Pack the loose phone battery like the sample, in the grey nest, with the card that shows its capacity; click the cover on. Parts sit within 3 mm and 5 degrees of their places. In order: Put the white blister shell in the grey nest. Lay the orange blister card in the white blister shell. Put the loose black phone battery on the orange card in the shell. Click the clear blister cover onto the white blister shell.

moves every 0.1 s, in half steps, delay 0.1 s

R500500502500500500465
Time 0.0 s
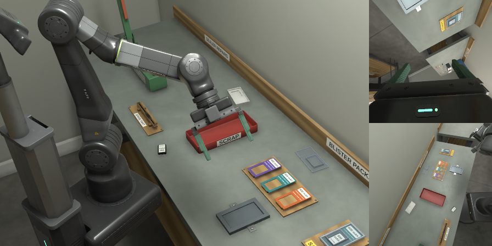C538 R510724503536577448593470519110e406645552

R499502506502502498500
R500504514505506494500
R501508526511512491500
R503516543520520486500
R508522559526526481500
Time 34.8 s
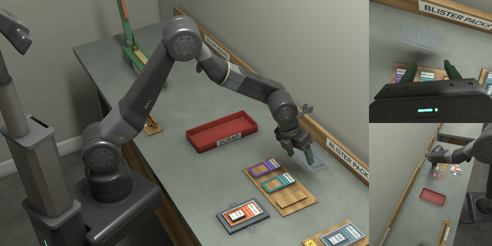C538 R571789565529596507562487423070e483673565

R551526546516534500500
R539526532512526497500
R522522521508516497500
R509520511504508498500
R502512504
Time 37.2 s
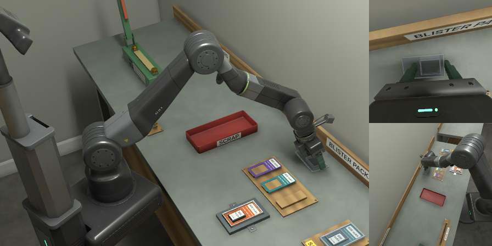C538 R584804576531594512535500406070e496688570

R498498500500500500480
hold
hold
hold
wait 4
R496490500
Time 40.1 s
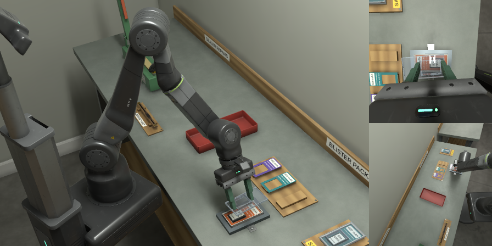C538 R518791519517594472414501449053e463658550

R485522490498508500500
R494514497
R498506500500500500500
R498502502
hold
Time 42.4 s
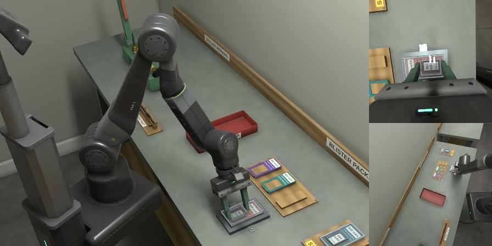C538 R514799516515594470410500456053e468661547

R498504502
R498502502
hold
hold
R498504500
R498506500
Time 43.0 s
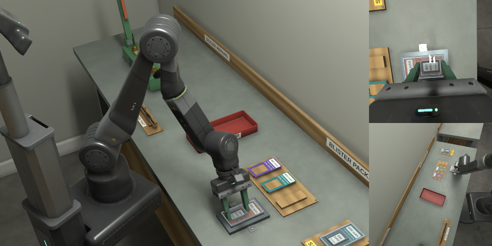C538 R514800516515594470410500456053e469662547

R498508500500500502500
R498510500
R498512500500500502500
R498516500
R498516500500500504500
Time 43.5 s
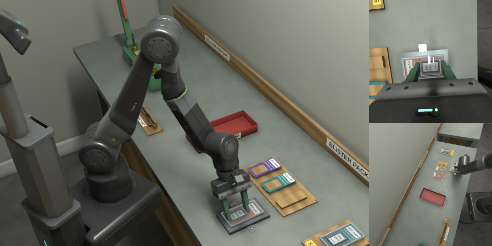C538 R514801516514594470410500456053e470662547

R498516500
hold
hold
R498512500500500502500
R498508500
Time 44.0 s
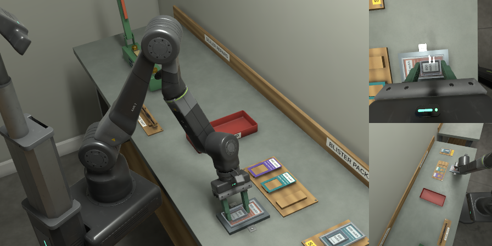C538 R514801516514594470410499456053e471663547

R498502500
R498498502500500500500
R498496502
R498492502
hold
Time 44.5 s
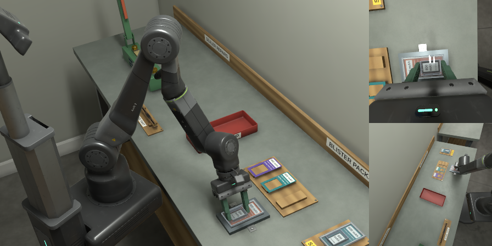C538 R514800516514594470410500456053e470662547

hold
hold
R498498500
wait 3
R498500502
R498504502
hold
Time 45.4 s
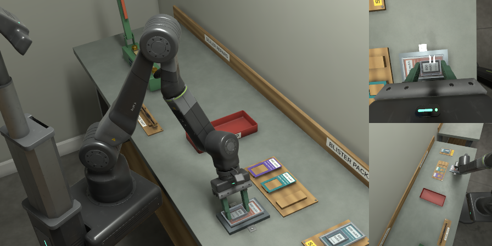C538 R514800516514594470410500456053e469662547

R498504502
R498502502
hold
hold
R498500502502500500514
hold
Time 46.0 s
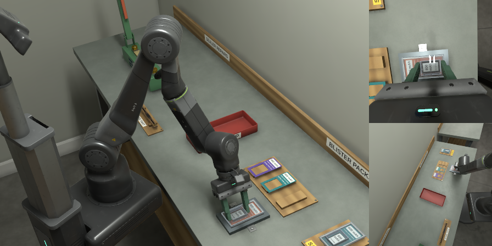C538 R514801516514594470410500456053e470662547

hold
hold
hold
hold
hold
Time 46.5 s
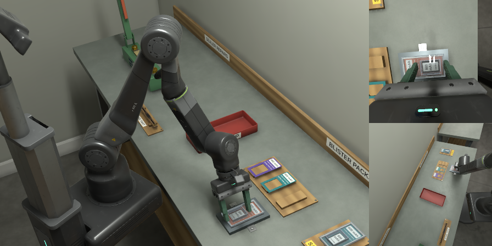C538 R514801516514595471410500456067e470662547

hold
R498492500
R498484500
R498468502500500498500
R494452503503500494500
R485434508509498487500
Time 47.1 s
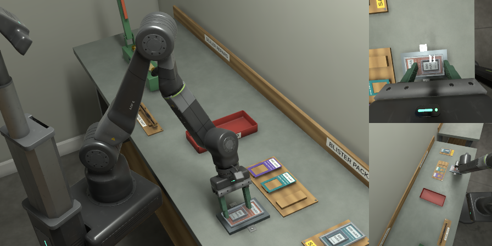C538 R514796516515595471410501456067e467660548

R474426513516496482500
R464428518520496482500
R462436520520496484500
R468448517515496490500
R474462513509498495500
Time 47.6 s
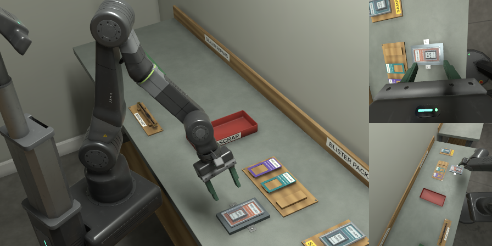C538 R506778520530594487413522455067e440649549

R485478508
R494488503
R498496502500500500500
hold
hold
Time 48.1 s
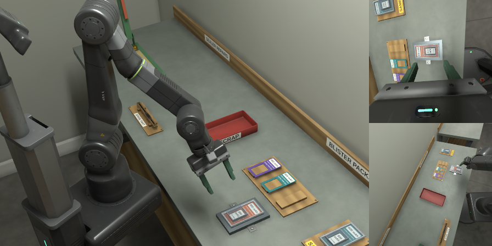C538 R503773521532594489414524455067e430647550

hold
hold
hold
hold
hold
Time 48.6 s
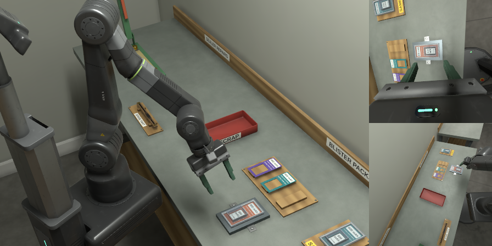C538 R503773521532594489414524455067e430647550

hold
hold
hold
hold
hold
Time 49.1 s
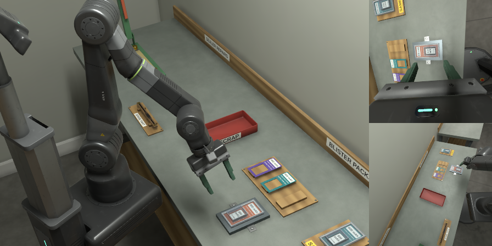C538 R503773521532594489414524455067e430647550

done
